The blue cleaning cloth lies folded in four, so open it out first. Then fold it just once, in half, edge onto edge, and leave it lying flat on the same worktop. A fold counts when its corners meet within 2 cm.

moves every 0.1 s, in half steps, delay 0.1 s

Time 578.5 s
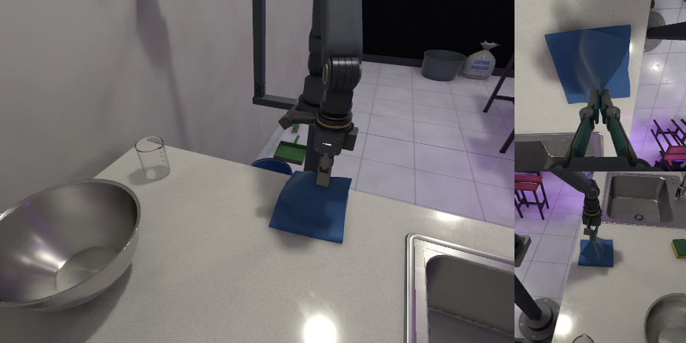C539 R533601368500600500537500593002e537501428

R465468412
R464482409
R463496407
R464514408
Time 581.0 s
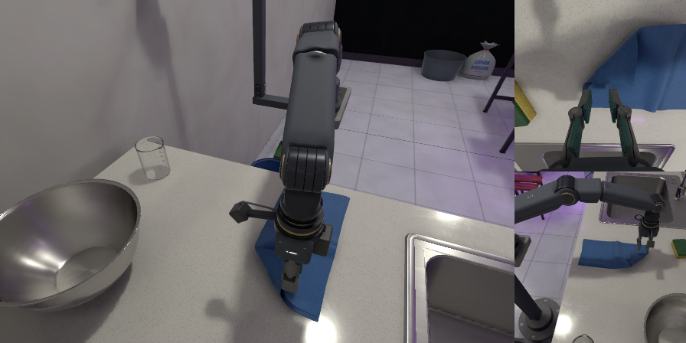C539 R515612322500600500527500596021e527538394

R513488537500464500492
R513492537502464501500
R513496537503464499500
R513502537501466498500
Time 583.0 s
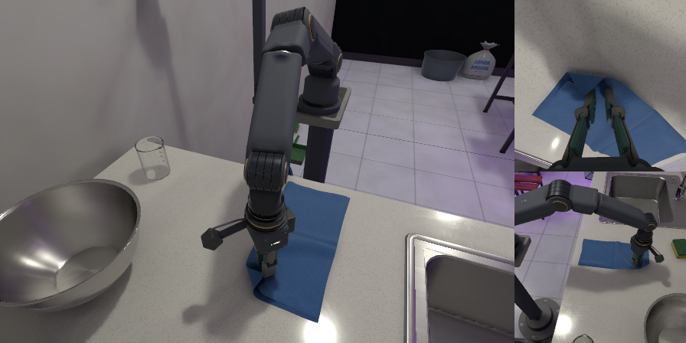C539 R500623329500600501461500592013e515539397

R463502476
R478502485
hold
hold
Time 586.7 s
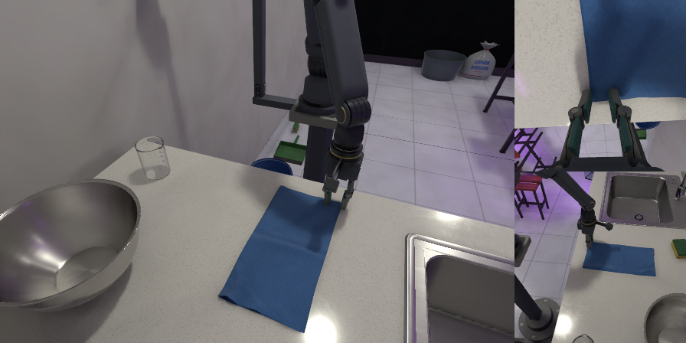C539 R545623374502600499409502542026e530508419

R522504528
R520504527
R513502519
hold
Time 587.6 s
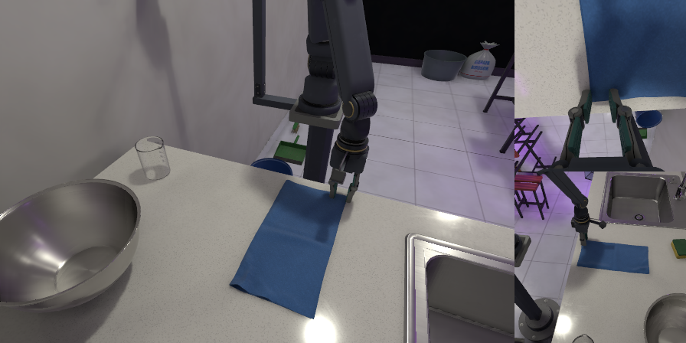C539 R550623380501600499409502542026e533506421

hold
hold
hold
R500502500
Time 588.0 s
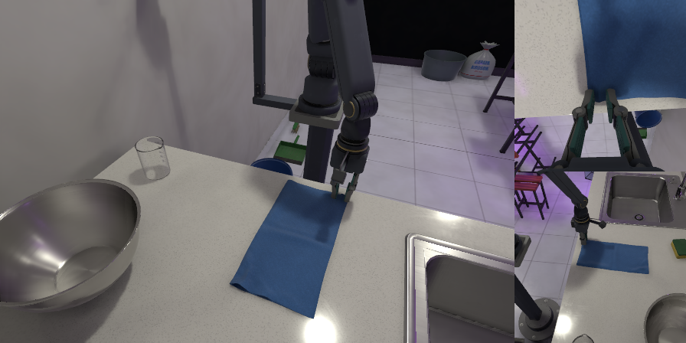C539 R550624380501600499409502542009e533506421

hold
hold
hold
hold
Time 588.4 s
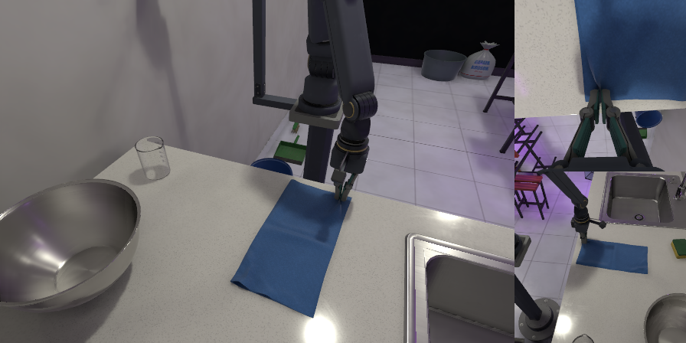C539 R550624380502600499409502542002e533506421

hold
R497502501
R495502502
R491502505
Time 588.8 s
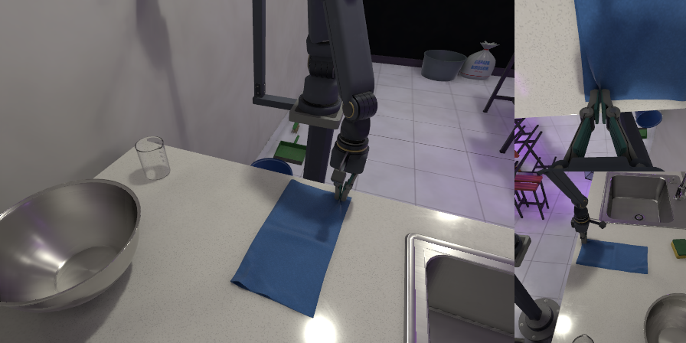C539 R549624380502600499409502542002e533506421

R491502505
R494502504
R496502503
hold
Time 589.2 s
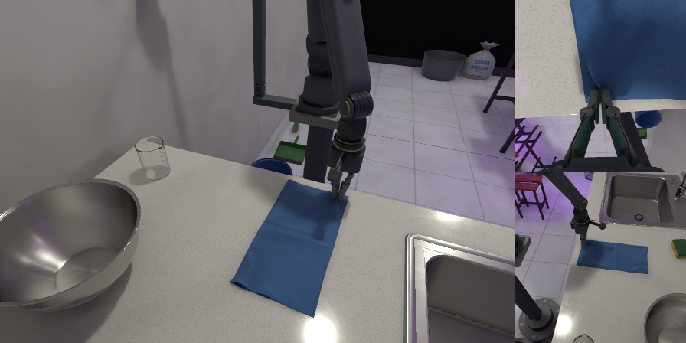C539 R548624381502600499409502542002e532505421

hold
hold
R491488500499496497500
R484474501498490495500
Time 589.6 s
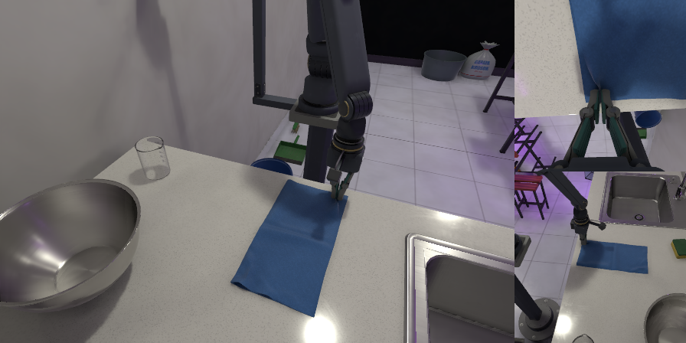C539 R547623381502600499409503541002e531505423

R477464502496484494500
R472460502496480494500
R467458500496478494500
R466462501496478494500
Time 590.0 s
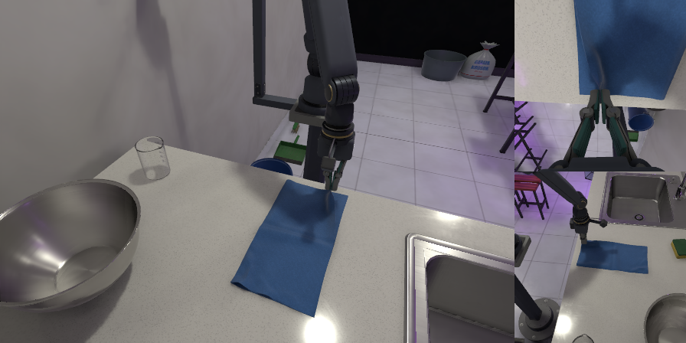C539 R541614381507600497404508528002e526502432

R479476503497486496500
R493492501498494499500
hold
hold
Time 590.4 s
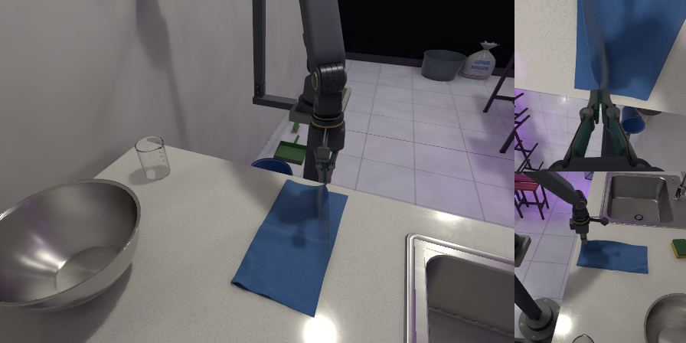C539 R538611381509599496403510521002e524501435

R480492495498486499500
R458482491496470498500
R447480490495466497500e461506521
R444482493495466497500e459508520
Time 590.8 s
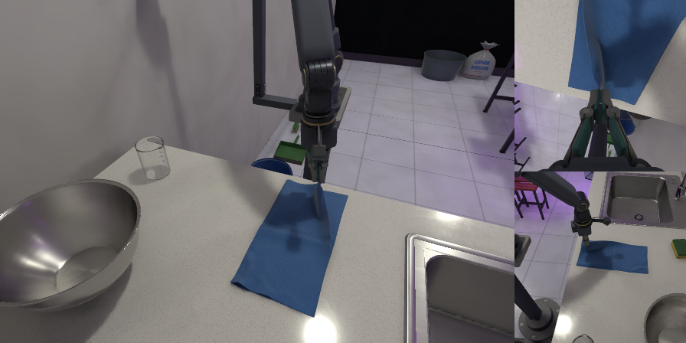C539 R531608380511599495401512504002e519501438

R433486497496468500500e459510520
R423490499496472500500e460512519
R419500503497480501500e462514515
R419508508499488502500e461518512
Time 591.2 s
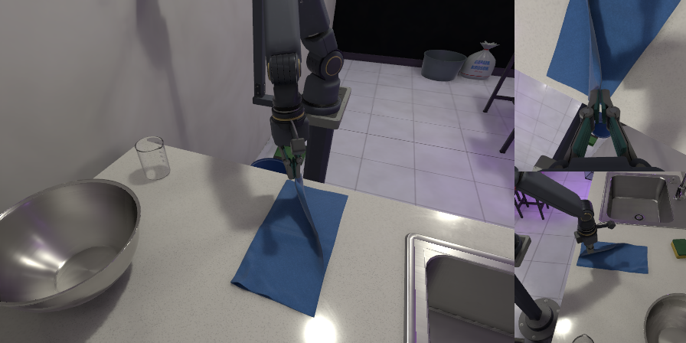C539 R515606380513599495402512483002e510504442

R419514512499494502500
R420518519
R427520532500508500500
R436520540502520496500
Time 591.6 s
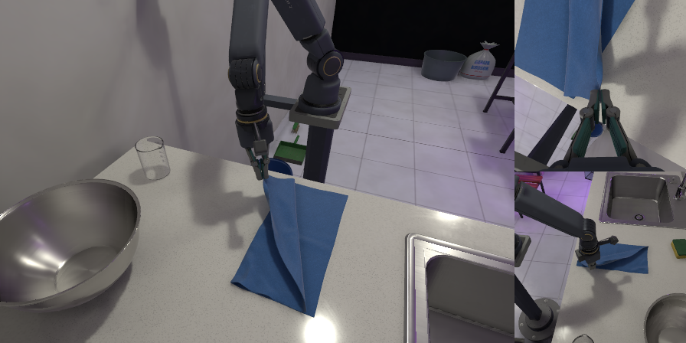C539 R498610384513599494402512483002e502508446

R447520546503528495500e497500512
R456522545503532495500e511492501
R464522547504534495500e510494498
R470524548504534495500e502498501
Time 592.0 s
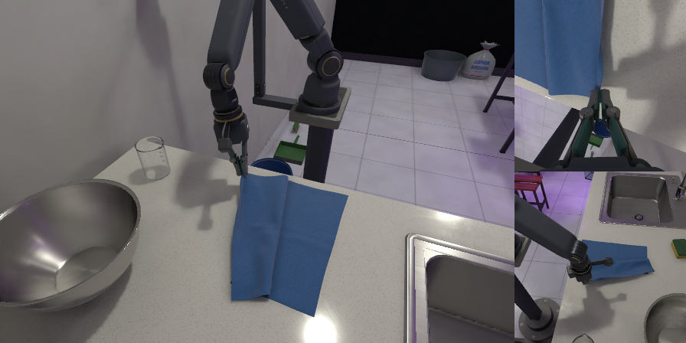C539 R487614394516598493402517506002e502508447

R476526550504534495500e502498501
R480526550505534494500e498500504
R487526549505532494500
R493524543506528496524
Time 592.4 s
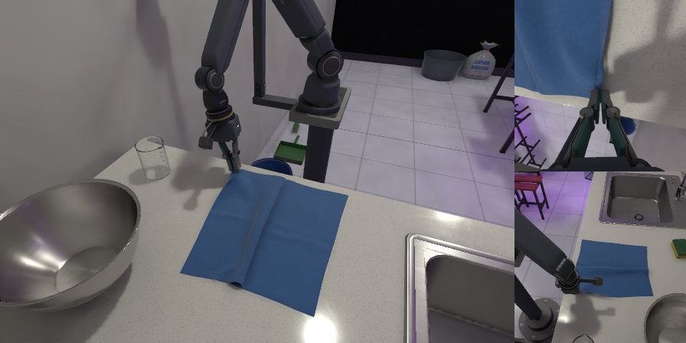C539 R483620405519598492407521531002e501508449

R497514525504518497500
R498504508
hold
hold
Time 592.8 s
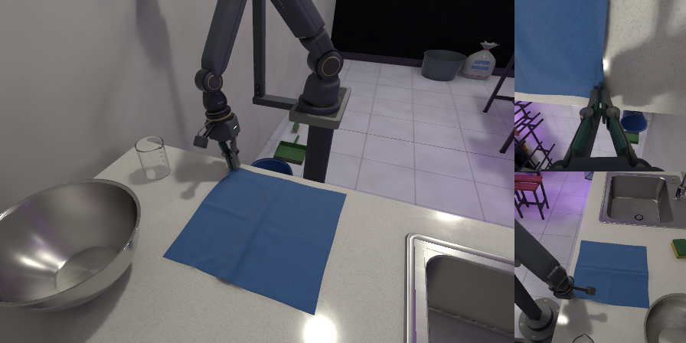C539 R482622409519598491410521539005e501508450

hold
hold
hold
hold
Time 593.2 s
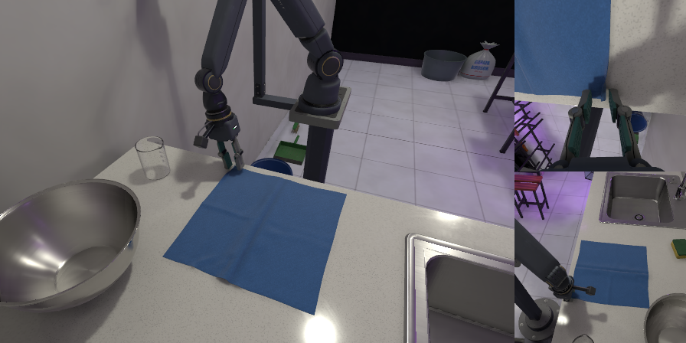C539 R482622409519598492410521539026e501508450

hold
R496500500506500512500
R493500501511500523500
R494502499512500526500
R494504499509500522500
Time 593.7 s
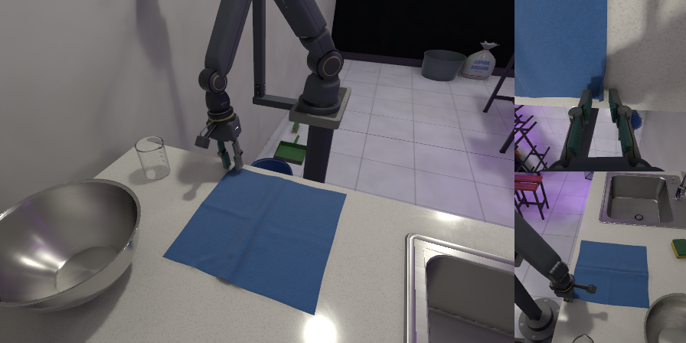C539 R481622409509600497409509540026e506506445

R496510500505500513500
R498512499
hold
hold
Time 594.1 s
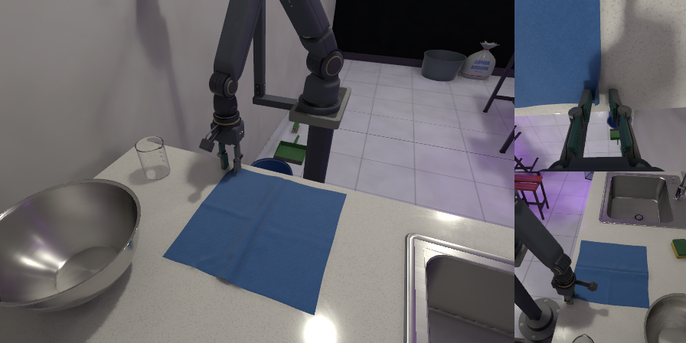C539 R481624408500600500408500540026e508506442

hold
R502504501500500500474
hold
hold
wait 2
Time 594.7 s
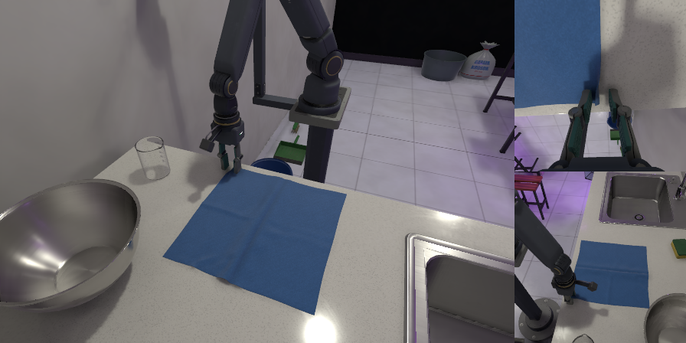C539 R481624408500600499408500540024e508506442

hold
hold
R500502500
hold
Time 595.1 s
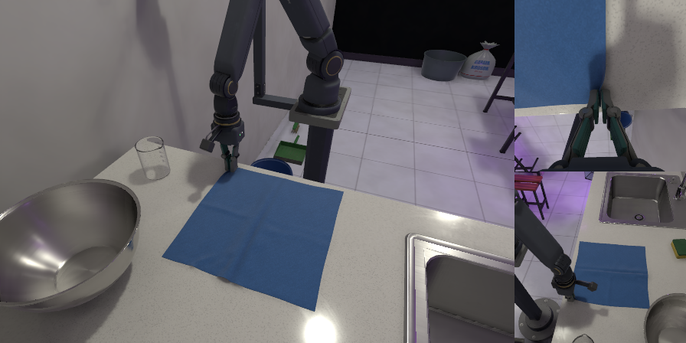C539 R481624408500600499408500540002e508506442

hold
hold
hold
R502504501
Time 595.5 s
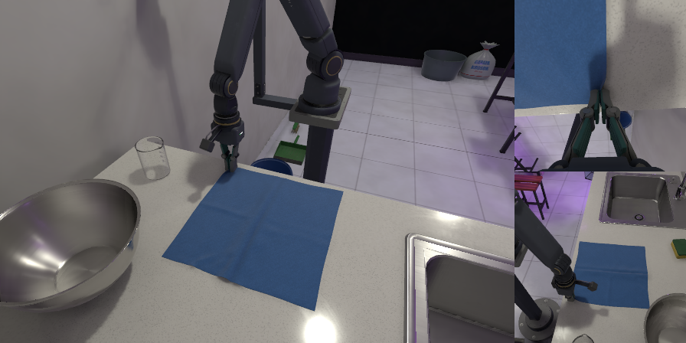C539 R481624408500600499408500540002e508506442

R507504499
R510504498
R511504496
R511502496501500498500
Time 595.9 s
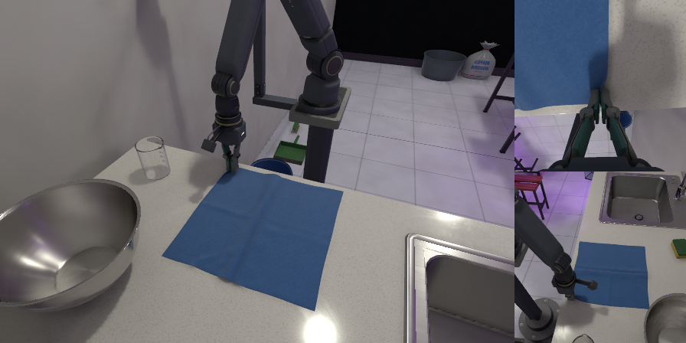C539 R482624408500600500408500540002e509505441

hold
hold
hold
R504474495
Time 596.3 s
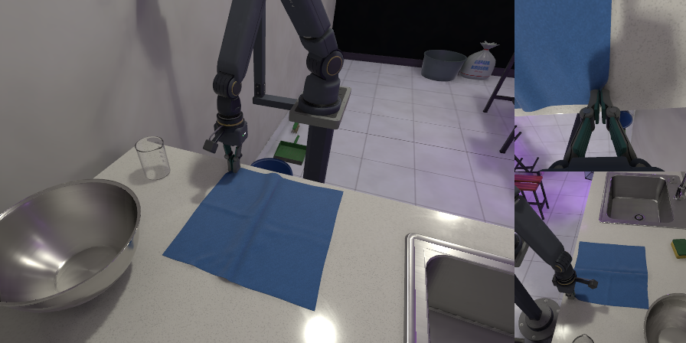C539 R483624408500600500408500540002e509505441

R511444492500500500500
R522424486501504503500
R537418482501510503500
R553422477503516504500
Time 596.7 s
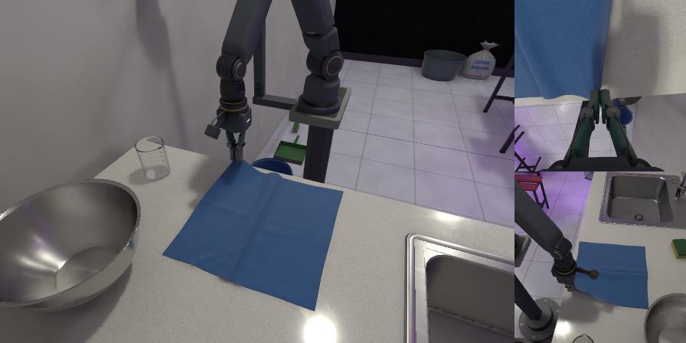C539 R488609405498600500410499543002e521498446

R563428470503520504500
R573436468503520504500
R578448467502518505500
R586466464502516505500
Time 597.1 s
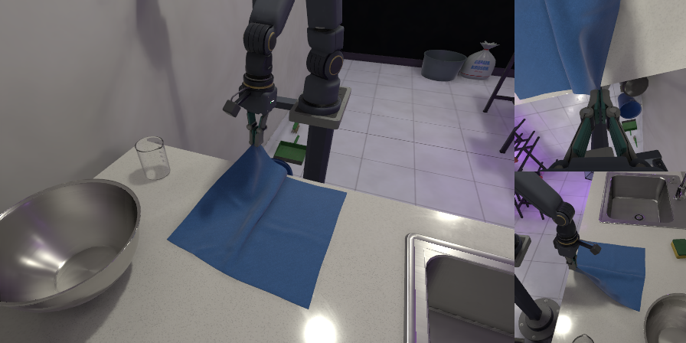C539 R503595398494600502417494556002e535494450

R592482464502514505500
R594494465503510508500
R592502464503504508500
R589518467505498509500
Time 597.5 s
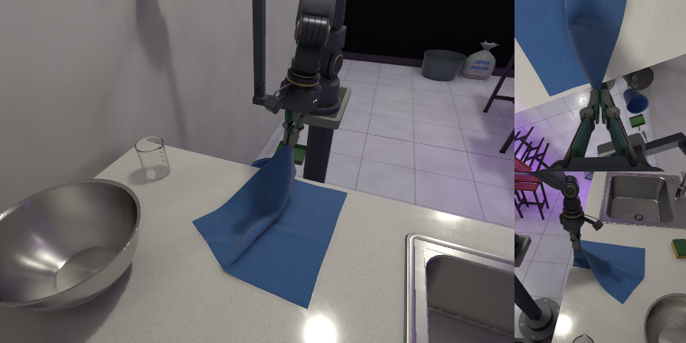C539 R523593390488599505422488561002e540494448

R587536471505494507500
R582552473505490507500
R574560476505486507500
R561566483506482505500
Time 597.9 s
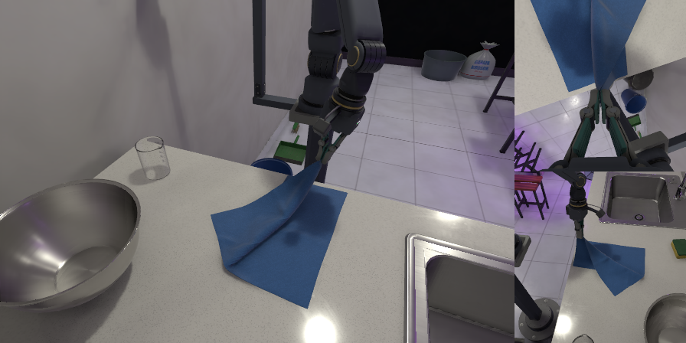C539 R541603384481598509418479554002e539498434

R545562489505482503500
R526538492502490501500
R508512497
hold
